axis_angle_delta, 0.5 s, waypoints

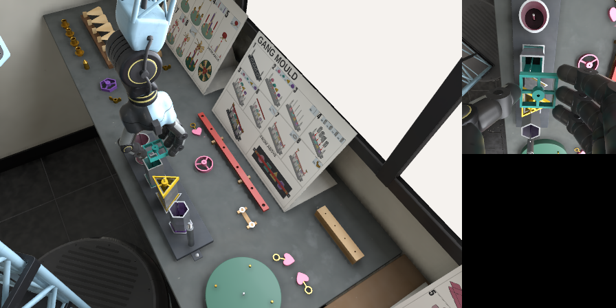R 305 -251 178, 2 -2 -100, 69 -73 3, 44, tips 0 -35 175, 30 30 177, 0 32 178, -30 31 177. Camera -172 -514 905, 57 9 -82, 23 -97 6

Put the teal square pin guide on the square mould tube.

position: -1.8 -0.6 -1.1; rotation: 0.55 0.27 0.79 0.3; gripper: 3.0; thumb: 0.0 0.8 -0.2; index: 0.0 -0.4 -0.1; middle: 0.0 -0.6 -0.1; ring: 0.0 -0.3 -0.1
